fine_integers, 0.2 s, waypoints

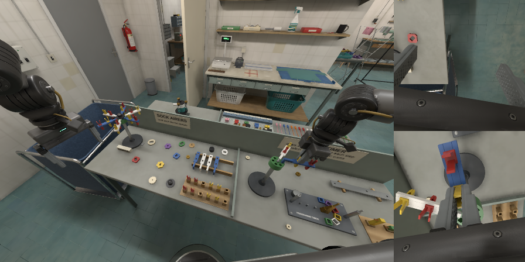R 415 -490 1144, 0 0 -100, -92 38 0, 8. L 449 353 1270, 0 0 -100, -81 59 0, 110. Base. Camera 133 -9 1623, 72 -7 -69, -10 -99 0
41469,-48975,114372,-17470,26104,-47,811,44945,35284,126971,14212,-28005,-23,11000,0,0,0

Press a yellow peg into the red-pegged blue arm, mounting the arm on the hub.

41484,-48986,113863,-17471,26110,-60,43,44928,35303,126972,14212,-28005,-21,11000,1,1,-3
